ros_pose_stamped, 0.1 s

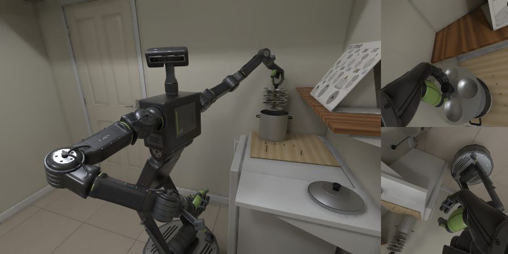R 331 -206 975, 4 100 6, -12 6 -99, 17, tips 15 31 124, 23 63 125, 6 63 125, -10 40 66, -21 39 60. L 340 753 1264, -1 -1 -100, -77 -63 2, 24, tips 14 -27 124, 23 -65 125, 5 -67 125, -10 -43 56, -22 -42 51. Base. Camera 636 -701 1450, -55 76 -34, 82 57 -4
right_pose: {position: {x: 0.3306, y: -0.2057, z: 0.9751}, orientation: {x: -0.685, y: 0.054, z: 0.031, w: 0.726}}
right_gripper: {position: 0.0166}
right_thumb: {thumb_x: 0.0148, thumb_y: 0.0312, thumb_z: 0.1238}
right_index: {index_x: 0.0233, index_y: 0.0629, index_z: 0.1251}
right_middle: {middle_x: 0.0063, middle_y: 0.0626, middle_z: 0.1254}
right_ring: {ring_x: -0.0098, ring_y: 0.0403, ring_z: 0.0661}
right_little: {little_x: -0.0211, little_y: 0.0387, little_z: 0.0599}
left_pose: {position: {x: 0.3401, y: 0.7531, z: 1.2640}, orientation: {x: 0.903, y: -0.429, z: -0.002, w: 0.009}}
left_gripper: {position: 0.0238}
left_thumb: {thumb_x: 0.0142, thumb_y: -0.0273, thumb_z: 0.1241}
left_index: {index_x: 0.0234, index_y: -0.0654, index_z: 0.1252}
left_middle: {middle_x: 0.0054, middle_y: -0.0668, middle_z: 0.1249}
left_ring: {ring_x: -0.0102, ring_y: -0.0429, ring_z: 0.0563}
left_little: {little_x: -0.0217, little_y: -0.0417, little_z: 0.0512}
base: {forward: 0.0000, left: 0.0000, turn_left: 0.000}

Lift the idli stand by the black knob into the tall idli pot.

right_pose: {position: {x: 0.3304, y: -0.2063, z: 0.9751}, orientation: {x: -0.684, y: 0.053, z: 0.031, w: 0.726}}
right_gripper: {position: 0.0167}
right_middle: {middle_x: 0.0062, middle_y: 0.0633, middle_z: 0.1248}
right_ring: {ring_x: -0.0098, ring_y: 0.0403, ring_z: 0.0655}
right_little: {little_x: -0.0209, little_y: 0.0386, little_z: 0.0599}
left_pose: {position: {x: 0.3400, y: 0.7510, z: 1.2694}, orientation: {x: 0.903, y: -0.429, z: -0.003, w: 0.008}}
left_gripper: {position: 0.0086}
left_thumb: {thumb_x: 0.0166, thumb_y: -0.0561, thumb_z: 0.1133}
left_index: {index_x: 0.0216, index_y: -0.0513, index_z: 0.1203}
left_middle: {middle_x: 0.0055, middle_y: -0.0520, middle_z: 0.1180}
left_ring: {ring_x: -0.0104, ring_y: -0.0432, ring_z: 0.0561}
left_little: {little_x: -0.0213, little_y: -0.0417, little_z: 0.0513}
base: {forward: 0.0000, left: -0.0001, turn_left: 0.000}
